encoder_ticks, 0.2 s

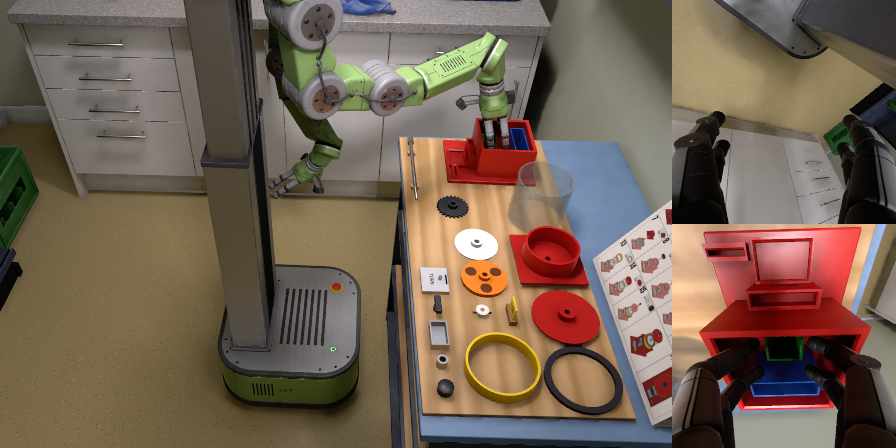R joints -33 7 53 37 24 -102 -25, 555 72 951, 25 0 -97, 1 100 0, 52, tips 18 -34 147, 18 34 147, -18 32 146, -18 -31 146. L joints -3 -28 13 42 147 66 -153, -3 257 591, -44 24 -87, -80 -55 25, 126, tips 18 74 147, 18 -74 147, -18 -74 147, -18 74 147. Torso joints 830. Base. Camera 182 -1282 1939, -2 71 -70, 100 4 1
1670,2124,2654,2465,2317,893,1766,52,18,-34,147,18,34,147,-18,32,146,-18,-31,146,2019,1732,2202,2528,3716,2797,312,126,18,74,147,18,-74,147,-18,-74,147,-18,74,147,830,0,0,2048

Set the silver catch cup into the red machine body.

1670,2125,2654,2465,2317,893,1766,52,18,-34,147,18,34,146,-18,33,146,-18,-34,146,2019,1732,2202,2528,3716,2797,312,126,18,74,147,18,-74,147,-18,-74,147,-18,74,147,830,0,0,2048
